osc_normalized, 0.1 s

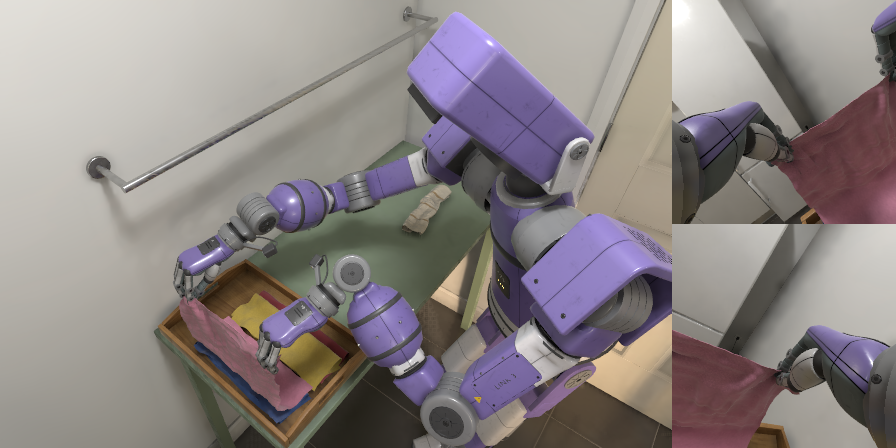R 651 -171 220, 42 15 -89, 85 28 45, 0, tips 14 44 124, 22 52 126, 4 50 127, -13 47 122. L 521 14 221, 44 13 -89, -81 -38 -45, 0, tips 16 -42 126, 23 -53 126, 5 -48 126, -13 -47 122. Base. Camera 501 494 972, -18 -72 -68, -97 26 -2

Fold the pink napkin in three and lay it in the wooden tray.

[-0.024, -0.019, -0.037, -0.006, 0.019, 0.006, 0.99, 0.000, 0.000, 0.000, 0.000, 0.000, 0.000, 0.000, 0.000, 0.000, 0.000, 0.000, 0.000, -0.025, -0.020, -0.030, -0.013, 0.036, 0.000, 1.00, 0.000, 0.000, 0.000, 0.000, 0.000, 0.000, 0.000, 0.000, 0.000, 0.000, 0.000, 0.000, 0.000, 0.000, 0.000]
